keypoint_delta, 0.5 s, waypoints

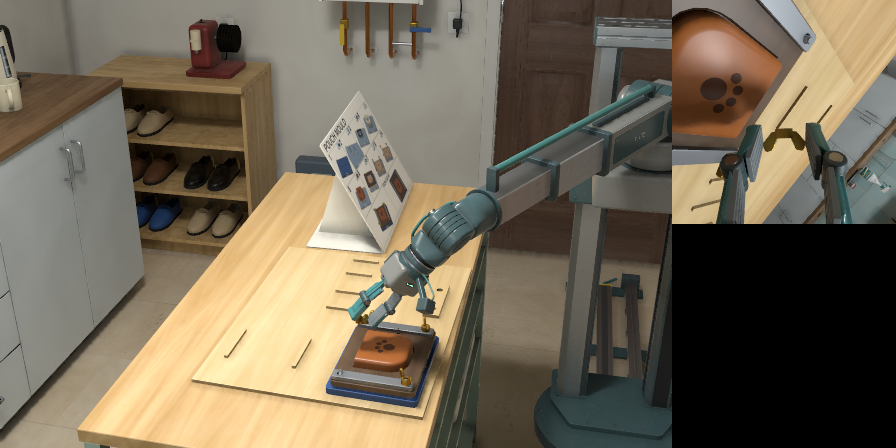R 38 882 1441, -64 77 2, -70 -58 -41, 40. Base. Camera 996, -1 43 90, 100 2 0

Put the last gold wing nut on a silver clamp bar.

R464537351480420618534486637 B500500500
